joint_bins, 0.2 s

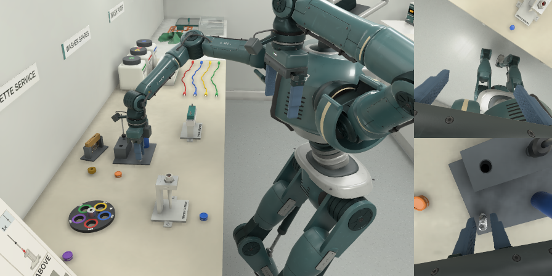R joints 95 41 -124 78 -79 61 -124, 528 -288 33, 0 0 -100, -38 -92 -1, 25. L joints 155 53 -103 124 -36 102 -108, 239 193 421, 0 0 -100, 0 -100 0, 110. Torso joints 397. Base. Camera 589 880 752, -22 -84 -49, -97 25 1

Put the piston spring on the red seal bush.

129 127 127 128 127 129 130 22 128 128 128 128 128 128 128 255 128 128 128 128
